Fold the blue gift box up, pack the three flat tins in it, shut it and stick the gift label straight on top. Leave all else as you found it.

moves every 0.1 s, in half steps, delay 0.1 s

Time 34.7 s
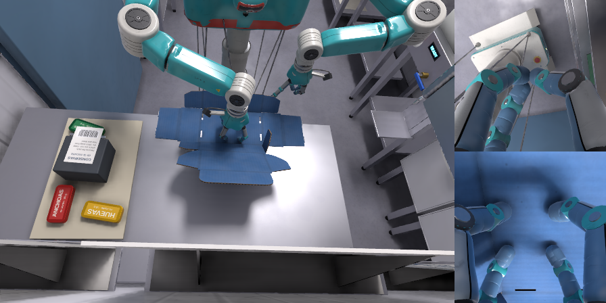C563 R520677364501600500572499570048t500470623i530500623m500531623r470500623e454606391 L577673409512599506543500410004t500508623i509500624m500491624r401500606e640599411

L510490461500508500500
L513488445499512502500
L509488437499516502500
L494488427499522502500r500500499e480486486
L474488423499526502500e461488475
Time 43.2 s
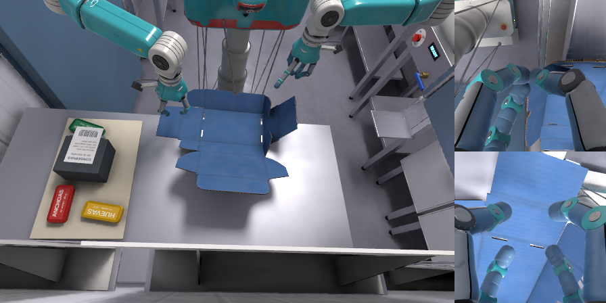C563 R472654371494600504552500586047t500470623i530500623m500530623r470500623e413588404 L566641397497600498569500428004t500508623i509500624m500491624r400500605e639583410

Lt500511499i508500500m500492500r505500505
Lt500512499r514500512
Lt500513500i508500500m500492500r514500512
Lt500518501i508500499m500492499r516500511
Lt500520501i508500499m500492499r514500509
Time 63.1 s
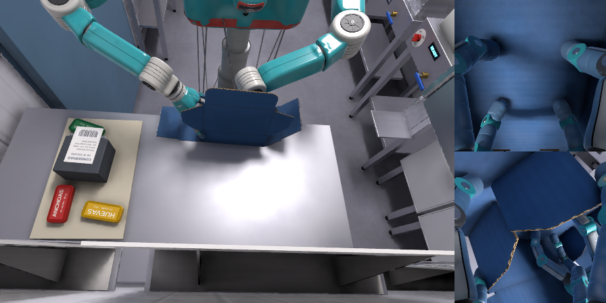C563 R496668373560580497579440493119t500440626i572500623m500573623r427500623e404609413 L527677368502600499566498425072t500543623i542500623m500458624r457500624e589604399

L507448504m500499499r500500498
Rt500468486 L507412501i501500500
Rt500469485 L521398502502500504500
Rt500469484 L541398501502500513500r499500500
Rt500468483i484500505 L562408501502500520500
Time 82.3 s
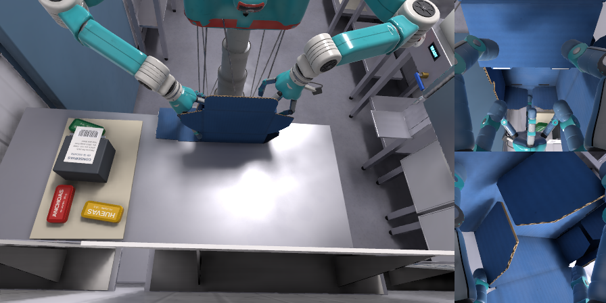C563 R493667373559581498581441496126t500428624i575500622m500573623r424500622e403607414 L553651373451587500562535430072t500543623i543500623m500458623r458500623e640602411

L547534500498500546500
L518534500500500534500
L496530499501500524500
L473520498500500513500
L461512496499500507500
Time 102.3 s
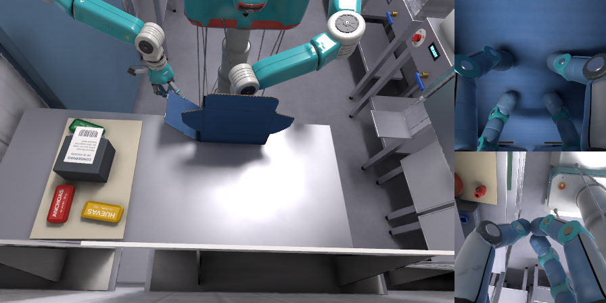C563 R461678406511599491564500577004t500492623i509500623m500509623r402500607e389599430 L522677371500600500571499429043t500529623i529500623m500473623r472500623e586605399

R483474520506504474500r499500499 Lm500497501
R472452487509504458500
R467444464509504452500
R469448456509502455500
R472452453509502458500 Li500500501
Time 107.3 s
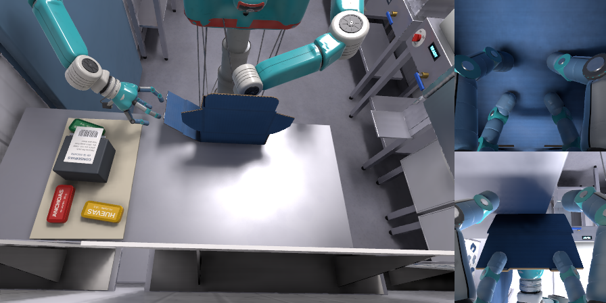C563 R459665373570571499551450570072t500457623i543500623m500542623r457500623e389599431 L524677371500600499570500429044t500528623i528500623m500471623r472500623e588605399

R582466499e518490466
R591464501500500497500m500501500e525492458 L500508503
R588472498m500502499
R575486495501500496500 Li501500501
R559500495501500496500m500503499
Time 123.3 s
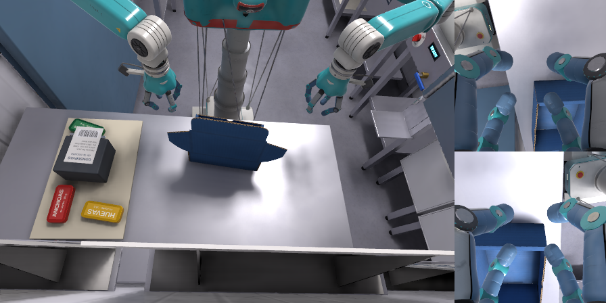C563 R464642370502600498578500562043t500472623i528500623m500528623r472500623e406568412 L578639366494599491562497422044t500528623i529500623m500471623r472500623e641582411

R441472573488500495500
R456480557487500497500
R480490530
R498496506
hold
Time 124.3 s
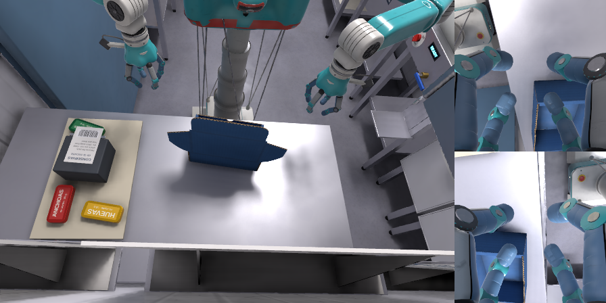C563 R455638381504599490578503562043t500472623i529500623m500528623r472500623e395566426 L578639366494599492562497422044t500528623i529500623m500471623r472500623e641582411

hold
hold
hold
R480504465503534497500t500498500i502500500m500502500r497500500 L499506523
R464512428504570495500t500489500i510500500m500510500r489500500 L497514544
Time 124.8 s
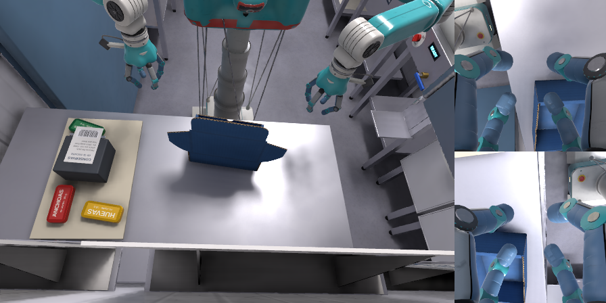C563 R454639378504599491584502554044t500472623i529500623m500529623r472500623e396567426 L578639368494599491562497422044t500528623i529500623m500471623r472500623e642582412

R457518414504582495500t500481500i518500500m500519500r481500500 L494518553
R456518413504582495500t500482500i518500500m500518500r482500500e520514467 L494518553
R456516413502582494500m500513500r487500500e525512464 L494518553
R457514414501582496500e528512464 L496518551
R459516415501582498500 L496516551502500501500
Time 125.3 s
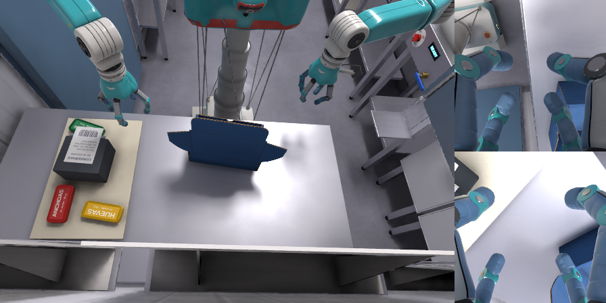C563 R442644354502600492598496480083t500452623i548500623m500548623r452500623e402571416 L576645382494599491562497422044t500528623i529500623m500471623r472500623e646584415

R457516414501582498500 L497514547
R457516414500582497500 L498508527
R459514421500576497500 L498502512
R475508452500548497500
R490500484498518499500
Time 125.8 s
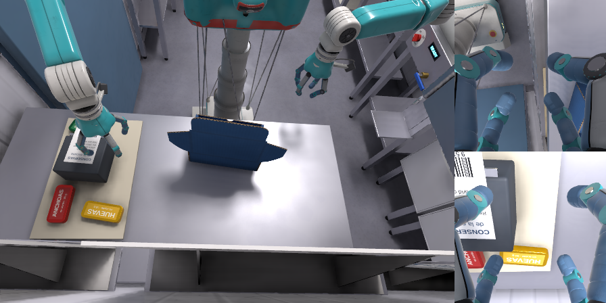C563 R432649333500600494563495423084t500451623i548500623m500549623r451500623e412578405 L576647388494599492562497422044t500528623i529500623m500471623r472500623e647586416

hold
hold
hold
hold
R502496501 L500498500
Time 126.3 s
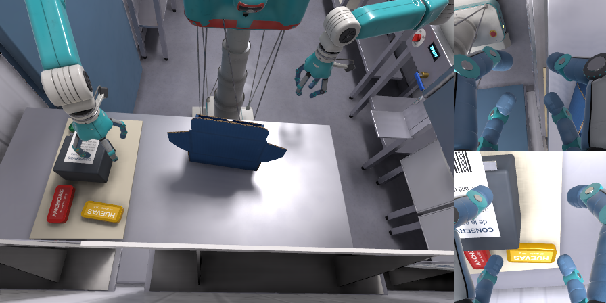C563 R432648333500600493563495423084t500451623i548500623m500549623r451500623e412578405 L576647388494599492562497422044t500528623i529500623m500471623r472500623e647586416

R502496501 L500498500
hold
R500498500
hold
hold
B504500500
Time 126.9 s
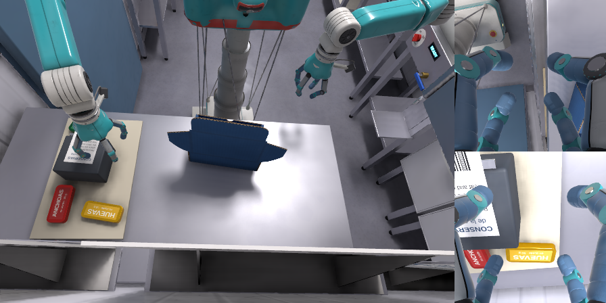C563 R432648333500600493563495423084t500451623i548500623m500549623r451500623e412578405 L576647388494599492562497422044t500528623i529500623m500471623r472500623e647586416

B516500500
B531500500
R501502493502500501500 B543500500
R501502493 B549500500
B546500500
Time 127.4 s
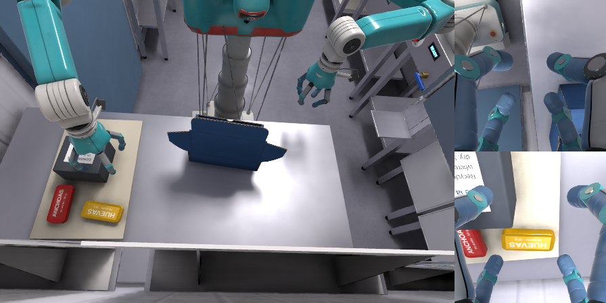C563 R433648318500600493563495423084t500451623i548500623m500549623r451500623e413578387 L576647373494599492562497422044t500528623i529500623m500471623r472500623e648586398

L500496506 B539500500
B526500500
hold
hold
hold
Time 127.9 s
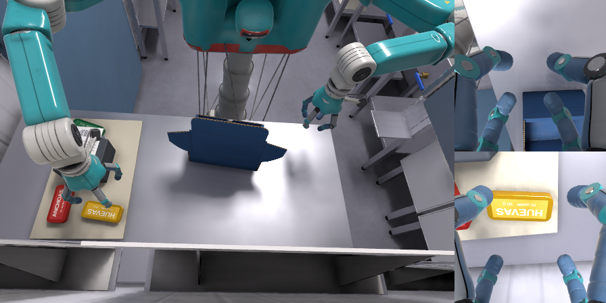C563 R434649304499600494563495423084t500451623i548500623m500549623r451500623e414578376 L577648359494599492562498422044t500528623i529500623m500471623r472500623e648586387

hold
hold
hold
hold
hold
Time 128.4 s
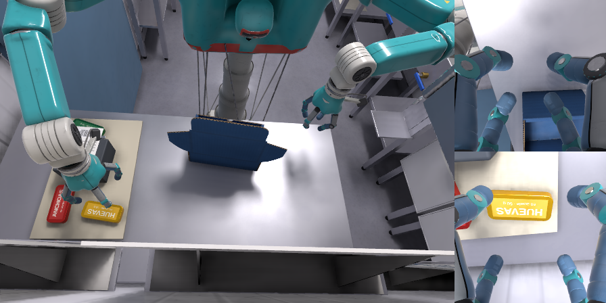C563 R434648304499600493563495423084t500451623i548500623m500549623r451500623e414578376 L577647359494599492562498422044t500528623i529500623m500471623r472500623e648586387

hold
hold
R482530472497504500500
R469564447496508502500
R472582455
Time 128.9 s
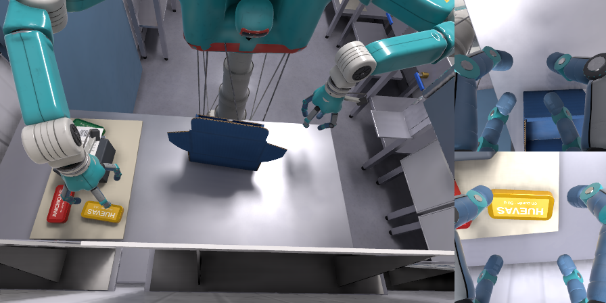C563 R431653300499600492561494421084t500451623i548500623m500549623r451500623e419585372 L577647359494599492562497422044t500528623i529500623m500471623r472500623e648586387

R487578476497502500500
R495570493
R499558502
R499542502
R500526500
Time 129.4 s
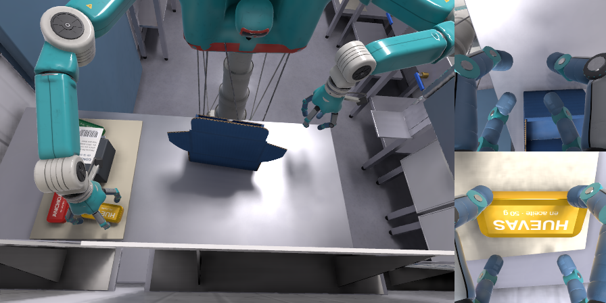C563 R429672295499600491560494420084t500451623i548500623m500549623r451500623e425598369 L577647359494599492562497422044t500528623i529500623m500471623r472500623e648586387

R502512501
R500500503
hold
hold
R499498502t500504500i496500500m500496500r504500500
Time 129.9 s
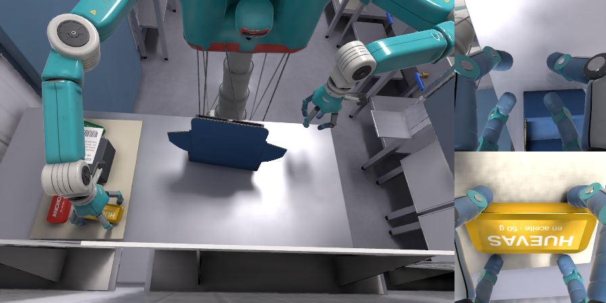C563 R429675295499600491560494420084t500451623i548500623m500549623r451500623e425599369 L577647359494599492562497422044t500528623i529500623m500471623r472500623e648586387

R499500502t500512500i488500500m500488500r512500500
Rt500512500i488500500r512500500
Rt500512500i488500500m500488500r512500500
Rt500504499i494500499m500494499r507500499
Rt500515496i478500494m500478494r523500494
Rt500526491i464500486m500463485r537500485
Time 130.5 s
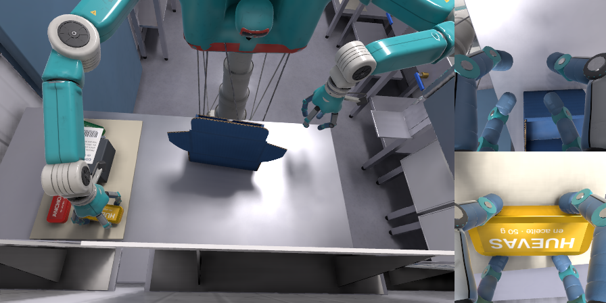C563 R428675295499600491560494420064t500461623i539500623m500539623r461500623e425599369 L577647359494599492562497422044t500528623i529500623m500471623r472500623e648586387

Rt500529489i460500483m500460482r541500482
hold
R502494501i462500483m500462483r539500483
R502484501
R500468503
R499442502e487458502
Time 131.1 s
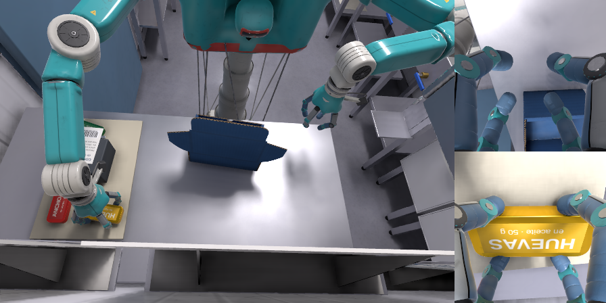C563 R429674295499600491560494420062t500462623i538500623m500538623r462500623e424597369 L577647359494599492562498422044t500528623i529500623m500471623r472500623e648586387

R500416500
R500394503
R502390507
R506422515
R509464529
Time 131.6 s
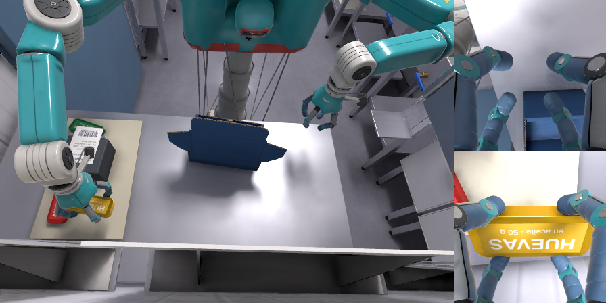C563 R429649296499600491560493420062t500462623i538500623m500538623r462500623e419582372 L577647359494599492562497422044t500528623i529500623m500471623r472500623e648586387

R522488558e456464533
R534492587
R546492610
R553492623501500498500
R562494631
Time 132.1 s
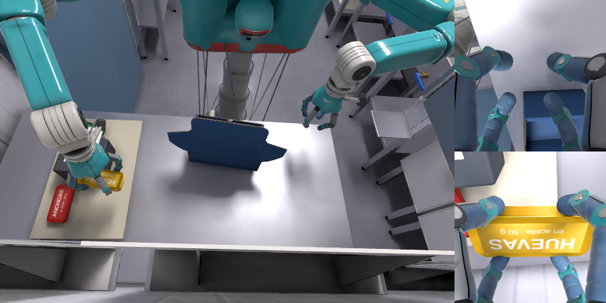C563 R437647317498600490560493420062t500462623i538500623m500538623r462500623e405573385 L577647359494599492562497422044t500528623i529500623m500471623r472500623e648586387

R569496638e470470545
R578496640
R585496638
R588496622503498500500
R592496605
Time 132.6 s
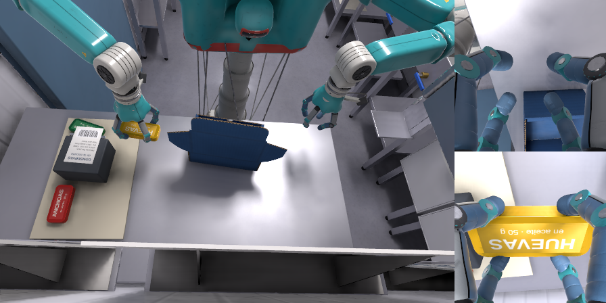C563 R457647353499600490560493420062t500462623i538500623m500538623r462500623e400567392 L577647359494599492562497422044t500528623i529500623m500471623r472500623e648586387

R596498576
R595498549e566496435
R597502519e581496430
R602506497
R609512480
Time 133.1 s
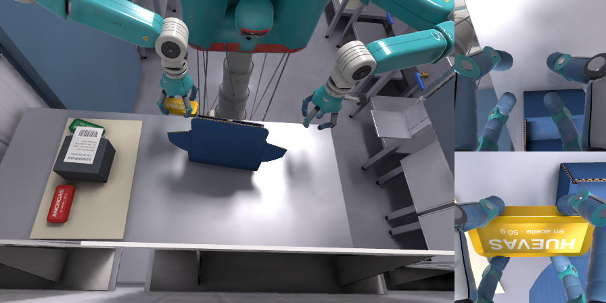C563 R483648366499600491561494421062t500462623i538500623m500538623r462500623e419567375 L577647359494599492562497422044t500528623i529500623m500471623r472500623e648586387

R615516466
R620520452
R621522440
R584514456
R533504483
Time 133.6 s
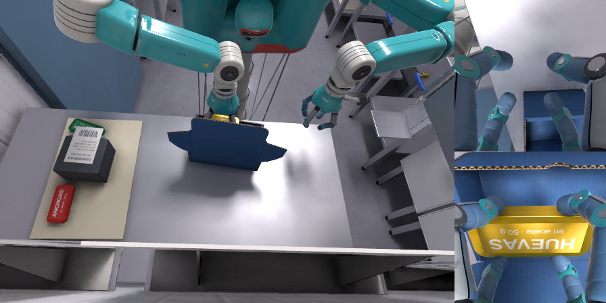C563 R514653355499600492561495421062t500462623i538500623m500538623r462500623e448575363 L577647359494599492562497422044t500528623i529500623m500471623r472500623e648586387

hold
R496496502
hold
hold
R496536499500498500500e505516497
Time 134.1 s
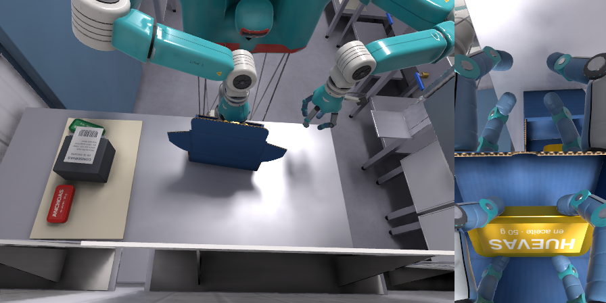C563 R516653353499600492561494421062t500462623i538500623m500538623r462500623e448575363 L577647359494599492562498422044t500528623i529500623m500471623r472500623e648586387

R493572496
R495578496
R497566495
R498552499
R499538502
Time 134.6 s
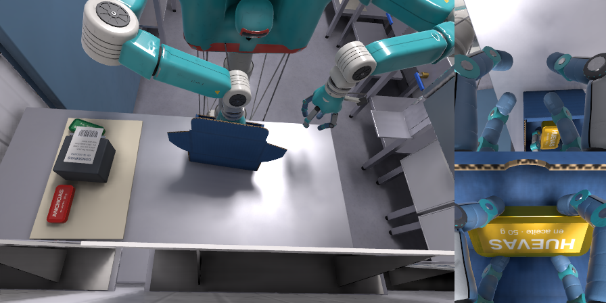C563 R514671352499600492561494421062t500462623i538500623m500538623r462500623e450586361 L577647359494599492562497422044t500528623i529500623m500471623r472500623e648586387

R499528504
R499518502
R499508502
hold
R500498503
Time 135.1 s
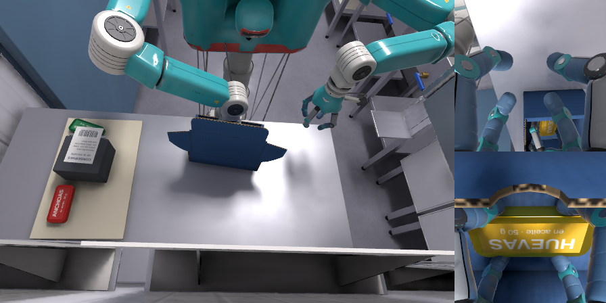C563 R514677352499600492561494421062t500462623i538500623m500538623r462500623e451590361 L577647359494599492562497422044t500528623i529500623m500471623r472500623e648586387

hold
Rt500521493i470499489m499470489r531499489
Rt500507499i489500498m500489498r511500498
Rt500499500i501500500m500501500r499500500
Rt500498500i502500500m500502500r498500500
Rt500497500i503500500m500503500r498500500
Rt500497500i503500500m500503500r497500500
Rt500491500i509500500m500509500r492500500
Rt500491500i510500500m500510500r491500500
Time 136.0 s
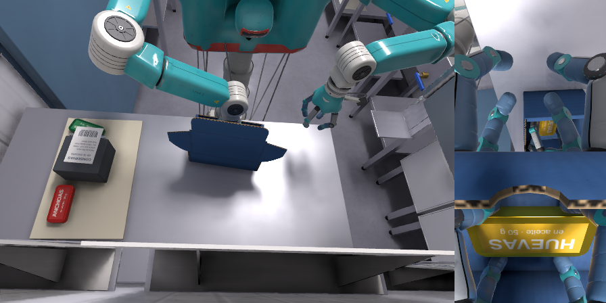C563 R514677352499600492561494421072t500458623i542500623m500543623r457500623e451590361 L577647359494599492562497422044t500528623i529500623m500471623r472500623e648586387

Rt500494500i511500500m500507500r494500500
Ri509500500m500502500r498500500
Rm500499500
Rt500501500
Ri503500501
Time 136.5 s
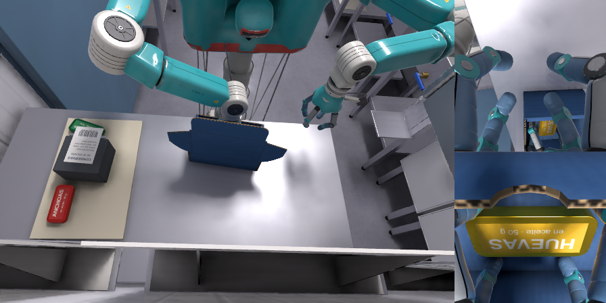C563 R514677352499600492561494421086t500451623i552500623m500550623r451500623e451590361 L577647359494599492562497422044t500528623i529500623m500471623r472500623e648586387

Ri502500501
R500496500
R500480503i501500500
R500458503i500500501
R498424506i497500500e492446504
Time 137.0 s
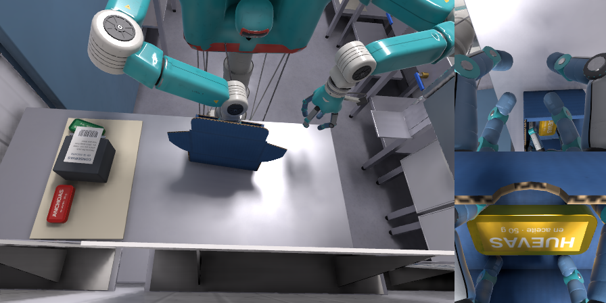C563 R514673352499600492561494421085t500451623i553500623m500549623r451500623e450587361 L577647359494599492562498422044t500528623i529500623m500471623r472500623e648586387

R494398510i496500500
R486398517
R473418522500502500500
R446444530500512500500
R415466535498524499500
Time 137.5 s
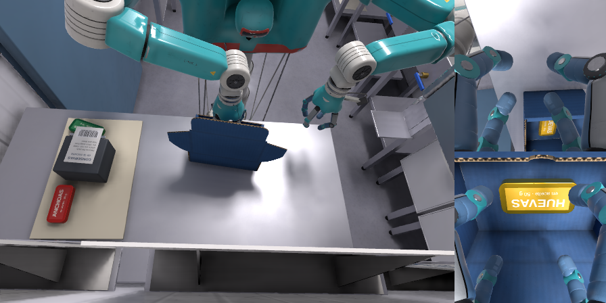C563 R508651357499600491558493419085t500451623i550500623m500549623r451500623e440572365 L577647359494599492562498422044t500528623i529500623m500471623r472500623e648586387

R384478538500536497500e392474547
R367484534500544497500e376476565
R370486521500544497500e383486576
R381490501500542497500e396494579
R397490467500540497500e423498569
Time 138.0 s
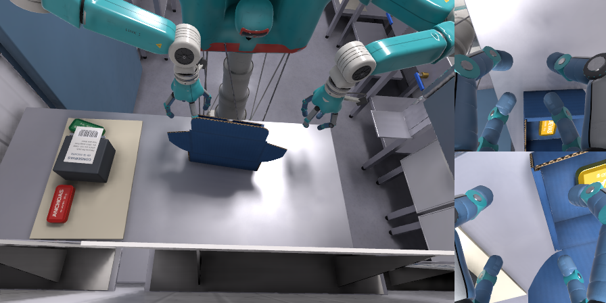C563 R475647363499600491524491403085t500451623i550500623m500549623r451500623e409567383 L577647359494599492562498422044t500528623i529500623m500471623r472500623e648586387

R410492436498538499500e451500548
R415492415498536499500
R416494408500536497500
R415496415500536497500
R414498422498536499500
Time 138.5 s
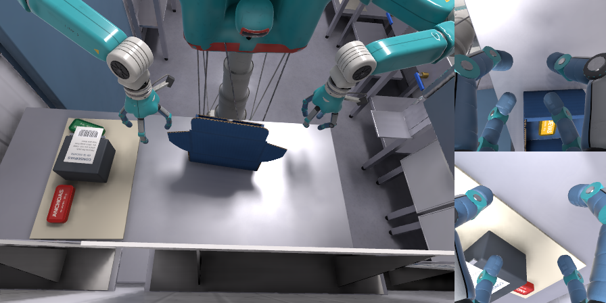C563 R454646343499600491493491401085t500451623i550500623m500549623r451500623e400568392 L577647359494599492562497422044t500528623i529500623m500471623r472500623e648586387

R413498423498536499500
R412500425497536497500
R412502425497536497500e506510490
R410502426497536497500
R413502426497534497500
